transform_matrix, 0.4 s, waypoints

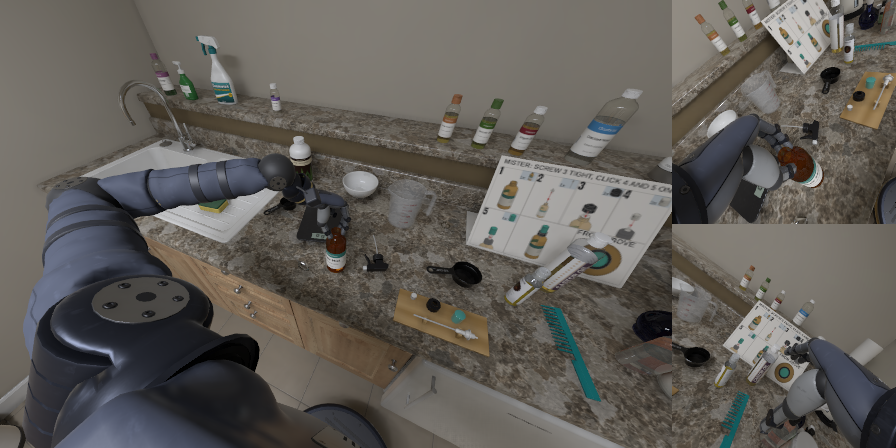R 520 -342 1205, 37 21 -91, 87 27 41, 96, tips 15 -12 123, 21 106 124, 4 106 125, -13 107 122, -28 104 102. L 451 271 1088, -8 -19 -98, -94 34 0, 18, tips 15 -29 124, 24 -63 125, 6 -63 125, -10 -43 56, -22 -42 50. Base. Head 34 45. Camera 119 45 1517, 59 40 -71, 56 -83 0
right matrix: -0.329 0.871 0.365 0.520 0.941 0.269 0.205 -0.342 0.081 0.411 -0.908 1.205; gripper: 0.096; thumb: 0.015 -0.012 0.123; index: 0.021 0.106 0.124; middle: 0.004 0.106 0.125; ring: -0.013 0.107 0.122; little: -0.028 0.104 0.102
left matrix: -0.335 -0.939 -0.076 0.451 -0.919 0.344 -0.195 0.271 0.209 0.005 -0.978 1.088; gripper: 0.018; thumb: 0.015 -0.029 0.124; index: 0.024 -0.063 0.125; middle: 0.006 -0.063 0.125; ring: -0.010 -0.043 0.056; little: -0.022 -0.042 0.050
base: 0.000 0.000 0.000
head: 0.593 0.784

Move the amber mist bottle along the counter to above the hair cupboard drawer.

right matrix: -0.329 0.871 0.366 0.519 0.941 0.269 0.206 -0.342 0.081 0.412 -0.908 1.205
left matrix: -0.335 -0.939 -0.074 0.454 -0.919 0.343 -0.196 0.262 0.209 0.002 -0.978 1.088; gripper: 0.003; thumb: 0.018 -0.055 0.115; index: 0.022 -0.050 0.121; middle: 0.005 -0.050 0.120; little: -0.021 -0.041 0.051
head: 0.592 0.783
